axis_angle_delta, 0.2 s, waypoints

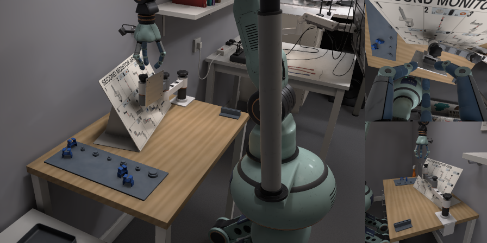R 432 -50 1085, -4 -1 -100, -24 -97 2, 41, tips 0 -29 147, 25 14 146, -25 14 147. Base. Camera -214 1012 1529, 37 -79 -48, -89 -45 5

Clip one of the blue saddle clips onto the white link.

position: 2.1 2.0 1.4; rotation: 0.02 0.00 1.00 18.9; gripper: 4.2; thumb: 0.0 0.0 0.0; index: 0.0 0.0 0.0; middle: 0.0 0.0 0.0
base: 0.0 0.0 0.0
